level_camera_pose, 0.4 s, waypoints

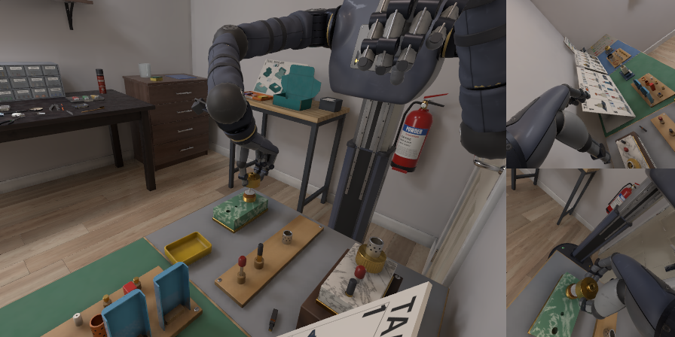R 19 301 567, 1 100 -1, 65 0 76, 34, tips 15 23 124, 24 72 125, 6 72 125, -10 42 56, -22 42 51. L 149 17 307, -11 99 -13, 63 17 75, 96, tips 15 12 123, 21 -106 124, 4 -106 125, -13 -107 122, -28 -104 102. Camera 404, 3 44 90, 100 -7 0
R505575392501600499565500576034t500500500i500500500m500500500r500500500l500500500 L537504327489599487563517575096t500500500i500500500m500500500r500500500l500500500

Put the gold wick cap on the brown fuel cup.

R504576393500600500552500586019t501519495i499491498m500490497
